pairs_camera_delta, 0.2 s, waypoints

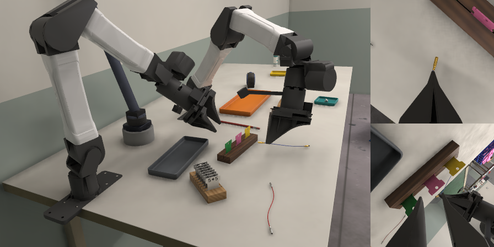R 86 6 889, 84 54 7, 47 -78 40, 27. L 223 43 830, -14 99 10, 17 -8 98, 0. Camera 409, -7 -93 -37

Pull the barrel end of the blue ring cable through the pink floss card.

R: position x=+3 y=+1 z=-2 rotation rx=+0.2 ry=+0.0 rz=-0.2 grip=-4 | L: position x=-9 y=-9 z=+6 rotation rx=-4.4 ry=+10.7 rz=+4.0
